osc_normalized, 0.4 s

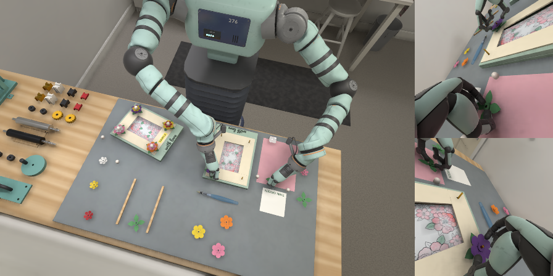R 539 88 39, 0 0 -100, 86 51 1, 21, tips 14 16 90, 14 62 92, 5 37 57. L 504 329 11, 0 0 -100, -81 59 0, 4, tips 14 -28 92, 15 -54 92, 5 -36 62. Base. Camera 866 120 911, -46 -9 -88, -25 97 4

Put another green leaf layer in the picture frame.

[0.002, -0.003, -0.017, 0.000, 0.000, 0.000, 0.53, 0.000, 0.000, 0.000, 0.000, 0.000, 0.000, 0.000, 0.000, 0.000, 0.000, 0.000, 0.000, 0.000, 0.000, 0.000, 1.00, 0.001, 0.000, -0.004, -0.003, -0.006, 0.000, 0.000, 0.000, 0.000, 0.000, 0.000, 0.000]
